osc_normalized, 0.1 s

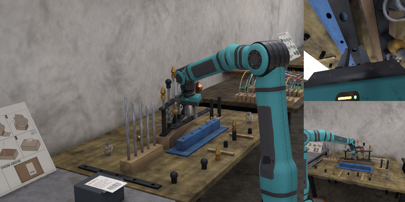R 655 -262 879, 4 -25 -97, 99 16 0, 30. Base. Camera -493 1232 1410, 67 -70 -23, -73 -68 -3

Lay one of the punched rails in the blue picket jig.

[0.000, 0.000, 0.000, 0.000, 0.000, 0.000, 0.64, 0.000, 0.000, 0.000]
